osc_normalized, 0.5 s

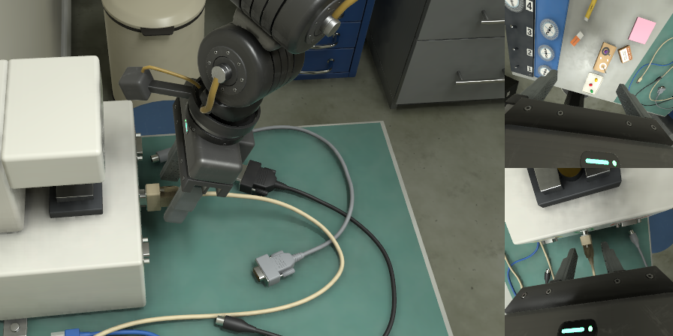R 525 -545 70, 34 -4 -94, -11 -99 0, 45. L 527 -24 279, 0 0 -100, 0 -100 0, 110. Camera 606 -82 731, -21 -57 -79, -97 25 7

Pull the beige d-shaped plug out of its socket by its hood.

[0.008, -0.003, -0.021, 0.000, 0.000, 0.000, 0.91, 0.000, 0.000, 0.000, 0.000, 0.000, 0.000, -1.00]
